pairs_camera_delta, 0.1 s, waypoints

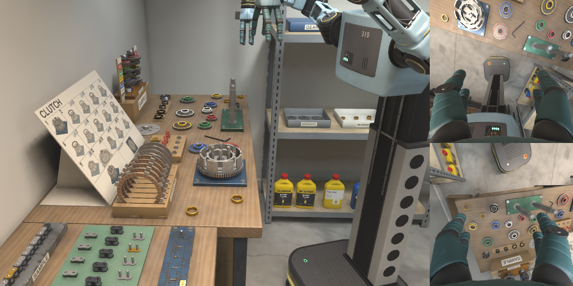R 138 -436 1579, -1 97 23, -14 23 -96, 112, tips 19 -66 131, 19 66 131, -19 66 131, -19 -66 131. L 160 -340 1152, 1 91 42, -24 -40 88, 112, tips 19 66 131, 19 -66 131, -19 -66 131, -19 66 131. Base. Camera 561, 0 -91 -42

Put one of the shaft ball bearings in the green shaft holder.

R: position x=-17 y=+20 z=-1 rotation rx=-2.0 ry=+5.5 rz=-0.3 | L: position x=+0 y=+0 z=+0 | base forward=+0 left=+0 turn_left=+0.0
